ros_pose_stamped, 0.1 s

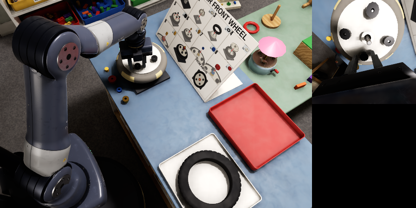R 479 259 103, -1 0 -100, 95 -32 -1, 40. Base. Camera 249 -266 843, 24 41 -88, 86 -51 0
pose: {position: {x: 0.4792, y: 0.2588, z: 0.1026}, orientation: {x: -0.814, y: -0.581, z: 0.003, w: 0.003}}
gripper: {position: 0.0398}
base: {forward: 0.0000, left: 0.0000, turn_left: 0.000}

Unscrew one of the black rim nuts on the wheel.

pose: {position: {x: 0.4789, y: 0.2592, z: 0.1027}, orientation: {x: -0.814, y: -0.581, z: 0.003, w: 0.002}}
gripper: {position: 0.0000}
base: {forward: 0.0000, left: 0.0001, turn_left: 0.000}
